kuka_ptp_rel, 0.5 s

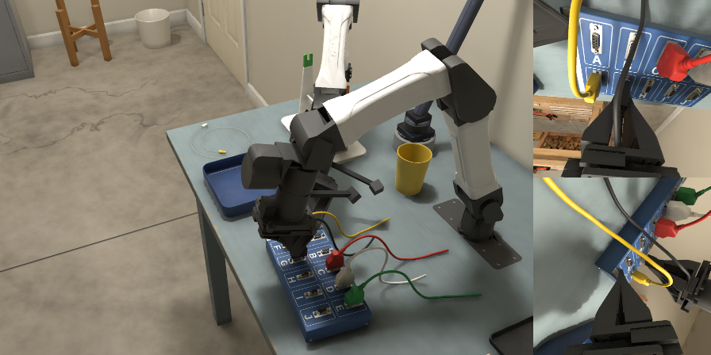R joints 58 32 104 -12 105 73, 369 183 45, 64 54 -54, 9 65 75, 0. L joints 8 21 91 52 91 1, 447 245 68, 27 -2 -96, 12 99 1, 14. Camera 737 820 767, -29 -72 -63, -92 40 -2

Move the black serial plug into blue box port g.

L: PTP_REL {A1 0.02, A2 0.53, A3 -0.46, A4 -0.12, A5 -0.14, A6 -0.05}
L: GRIP(4.0)
